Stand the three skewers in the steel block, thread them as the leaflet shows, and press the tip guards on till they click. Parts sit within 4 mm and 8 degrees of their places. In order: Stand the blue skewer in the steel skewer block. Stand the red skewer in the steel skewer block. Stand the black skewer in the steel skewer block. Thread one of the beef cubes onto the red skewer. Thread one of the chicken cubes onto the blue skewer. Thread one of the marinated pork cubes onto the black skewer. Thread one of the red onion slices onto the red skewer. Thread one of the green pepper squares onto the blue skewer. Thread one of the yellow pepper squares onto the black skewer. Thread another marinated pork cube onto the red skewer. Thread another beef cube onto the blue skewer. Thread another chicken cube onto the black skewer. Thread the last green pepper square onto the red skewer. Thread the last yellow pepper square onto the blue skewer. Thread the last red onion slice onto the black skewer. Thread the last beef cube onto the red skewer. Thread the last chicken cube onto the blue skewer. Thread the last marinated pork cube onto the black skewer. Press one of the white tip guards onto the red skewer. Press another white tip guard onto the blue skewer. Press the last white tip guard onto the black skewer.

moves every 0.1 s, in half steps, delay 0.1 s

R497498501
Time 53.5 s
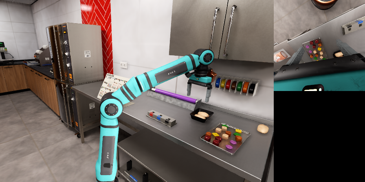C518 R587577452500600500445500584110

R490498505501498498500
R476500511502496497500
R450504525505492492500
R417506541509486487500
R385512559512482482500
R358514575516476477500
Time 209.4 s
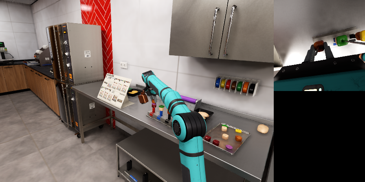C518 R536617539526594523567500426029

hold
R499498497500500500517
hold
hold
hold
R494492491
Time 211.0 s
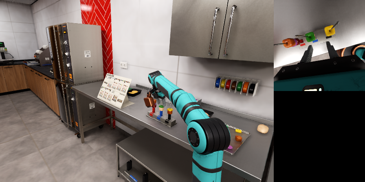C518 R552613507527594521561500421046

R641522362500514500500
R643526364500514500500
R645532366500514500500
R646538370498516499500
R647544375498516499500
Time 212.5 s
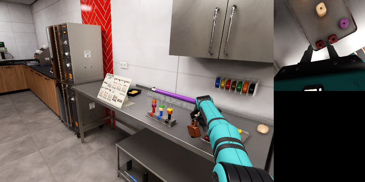C518 R614638455531594514540500408046

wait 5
R498498499
hold
hold
R498502499500494500500
R498508499500486500500
R498524499500482500500
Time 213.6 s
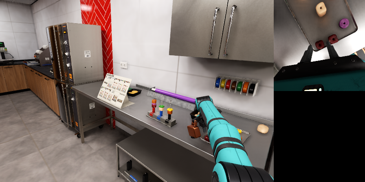C518 R614638456531594514541500409046

R498538499500482500500
R498546499500486500500
R499546497
R499532497
hold
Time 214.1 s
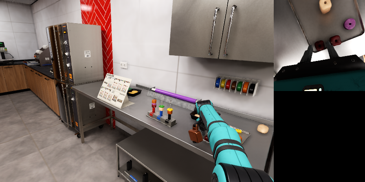C518 R614645456530594517549500413046

hold
hold
R498498499502500501480
hold
hold
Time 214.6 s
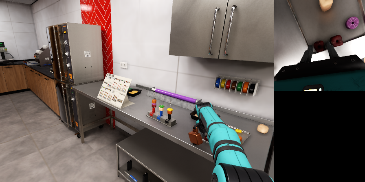C518 R614647456530594517550500413046

R499498497500500500500
hold
hold
R500498500500500500493
hold
hold
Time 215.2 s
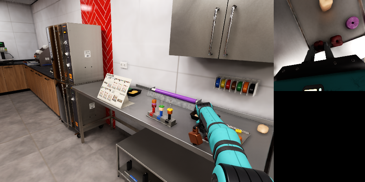C518 R614647456530594517550500413030

R499498497
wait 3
R498484499
R495468502
R485438516500498500500
R470416533500496500500
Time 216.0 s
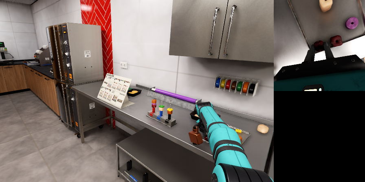C518 R614646456530594517550500413029

R446400560500494500500
R422394585500490500500
R407392602500488500500
R399392609500488500500
R396390609500488500500
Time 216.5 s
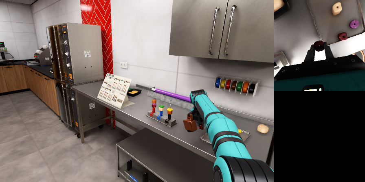C518 R603627469529594518554500416029

R397386606502488501500
R397384603502488501500
R398380601502488501500
R397376597502488501500
R396376596500488500500
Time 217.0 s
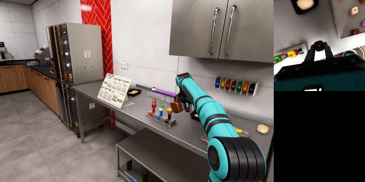C518 R586608486527594520559500419029

R393384601500488500500
R389400607501490498500
R383430616503490499500
R382460622503490499500
R393488612502490501500
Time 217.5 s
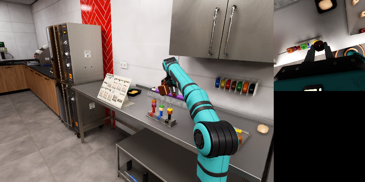C518 R564587508526594522565500424029

R411510597502492501500
R438526567500494500500
R463532540
R483524517
R493514507
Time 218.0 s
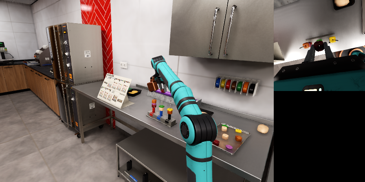C518 R550590524525594523568499427029

hold
hold
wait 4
R499496494
R500496493
hold
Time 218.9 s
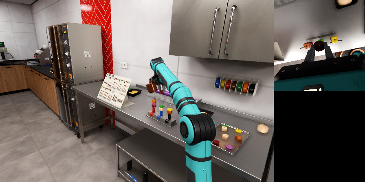C518 R550591525525594523569500427029

hold
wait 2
R500500497
R500504497
R500510497
R500518497
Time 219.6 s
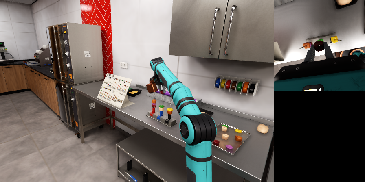C518 R550592524525594523569500427029

R500530497
R500546497
R500572497
R500592497502502501500
R499600494
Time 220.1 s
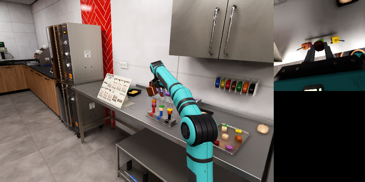C518 R550600524525594523569499427029

R499594494
R499574494
R499552497
R499528497
R499512497
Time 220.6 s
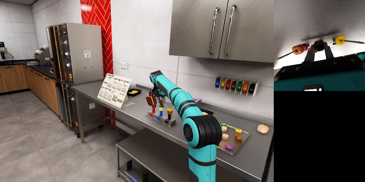C518 R550616524525594523568500427029

hold
hold
hold
R499496497500500500517
hold
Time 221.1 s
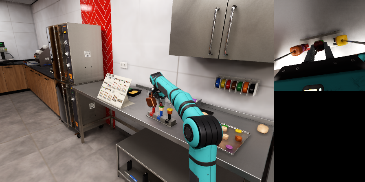C518 R550617524525594523568500427033

hold
hold
R498496496
R489492488
R480484476
R471476451
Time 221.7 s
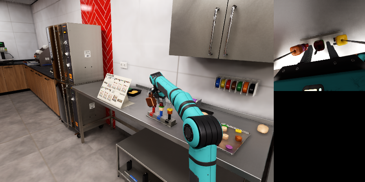C518 R549616523525594523568500427046

R471472426
R499478407500502500500
R536488396
R582498392500504500500
R616506388
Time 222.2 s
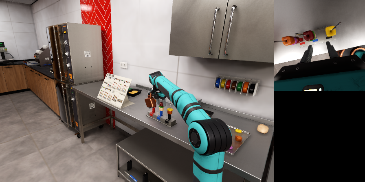C518 R549613510525594523567500426046

R638510386500504500500
R649512386
R654514389500504500500
R656518392498504499500
R658522399498506499500
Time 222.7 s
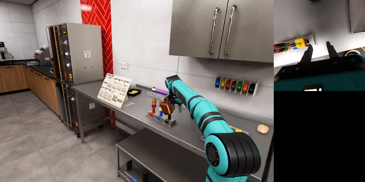C518 R577616488525594523566501425046

R662526406
R667532413
R669536418501504498500
R672540424501506498500
R672544431
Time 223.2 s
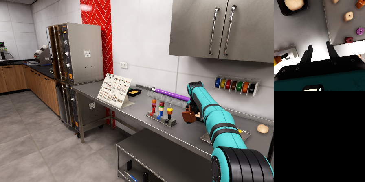C518 R605622474526594522564501423046

R673548438
R670552445498504499500
R655554454498504499500
R632556461
R593554474499504497500
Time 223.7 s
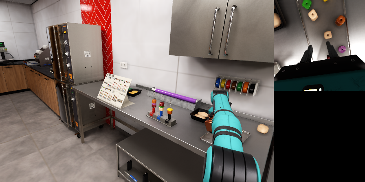C518 R636631463526594522563501422046

R556548484
R526534492
hold
hold
hold
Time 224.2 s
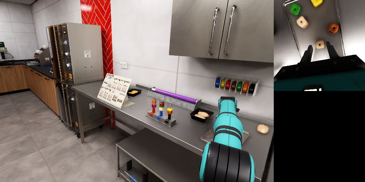C518 R645639460527594521561500421046

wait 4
R498498499
hold
hold
R498506499
R498516499500502500500
R498532499
R500544500500504500500
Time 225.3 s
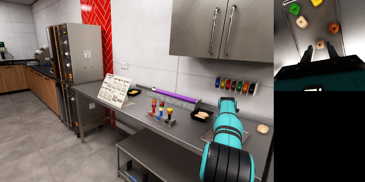C518 R645640461527594521561500421046

R500544500
R498538499
R498524499
hold
hold
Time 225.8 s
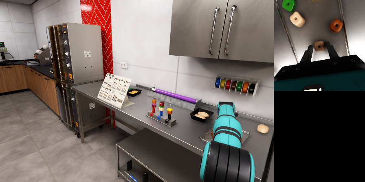C518 R645647461527594520560500420046

hold
R498498499500500500480
hold
hold
R499498497500500500492
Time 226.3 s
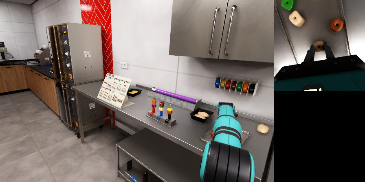C518 R645648461527594520560500420030

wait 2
R499498497500500500505
R498496499
R498484499
R495468502
R479442509
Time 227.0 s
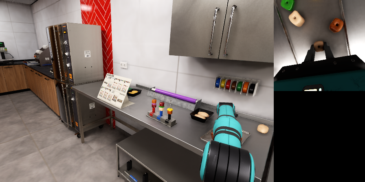C518 R645648461527594520560500420030

R459418521500498500500
R427406542
R399404558502496501500
R378408572502494501500
R365410578
